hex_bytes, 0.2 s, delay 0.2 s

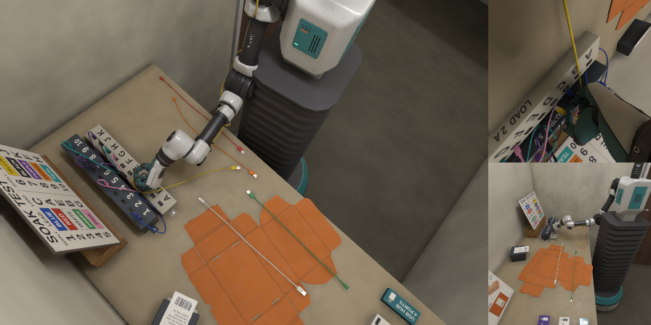R -261 1148 423, -93 36 0, 17 44 -88, 0, tips 17 37 107, 19 51 108, 7 45 63, -10 43 56, -22 42 51. Base. Camera 2041, 10 91 40, 99 -11 0

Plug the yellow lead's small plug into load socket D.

800800800800800800FFF800800800800800800800800800800800800800800800800800800
